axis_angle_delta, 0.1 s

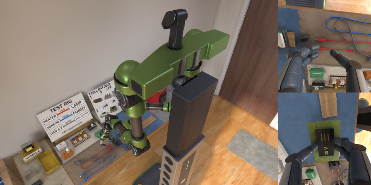R 397 -13 113, -1 0 -100, -100 7 1, 38, tips 0 -25 144, 12 30 146, -12 30 146. L 361 268 90, 0 0 -100, 0 100 0, 27, tips 0 23 145, 12 -21 147, -12 -22 147. Base. Camera -474 640 1409, 57 -48 -67, -66 -75 -2

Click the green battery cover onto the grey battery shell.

right position: -2.8 4.8 -0.1; rotation: 0.15 0.07 0.99 3.0; gripper: 2.3; thumb: 0.0 2.0 -0.7; index: 0.0 -1.7 -0.5; middle: 0.0 -1.7 -0.5
left position: 0.0 0.0 0.0; gripper: 2.7; thumb: 0.0 0.0 0.0; index: 0.0 0.0 0.0; middle: 0.0 0.1 0.0
base: 0.0 0.0 0.0
